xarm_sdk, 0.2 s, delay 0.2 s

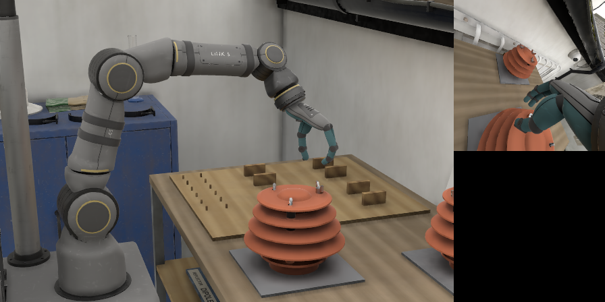R 518 -26 210, 1 0 -100, 63 -78 1, 34, tips 13 16 104, 20 62 106, 5 63 105. Base. Camera -31 -1295 628, 26 92 -28, 96 -28 -1
arm.set_servo_cartesian([518.4, -26.1, 209.6, 179.7, -0.6, 39.1])
arm.set_gripper_position(358)
arm.move_thumb(13.1, 15.8, 104.4)
arm.move_index(20.0, 62.1, 105.5)
arm.move_middle(5.3, 62.7, 105.1)
base.move(0.0, 0.0, 0.0)

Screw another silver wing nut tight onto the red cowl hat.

arm.set_servo_cartesian([529.4, 49.2, 191.0, 179.6, -0.5, 61.7])
arm.set_gripper_position(359)
arm.move_thumb(13.2, 15.4, 104.4)
arm.move_index(19.9, 61.9, 106.0)
arm.move_middle(5.2, 63.1, 105.6)
base.move(-0.1, 0.1, 0.0)
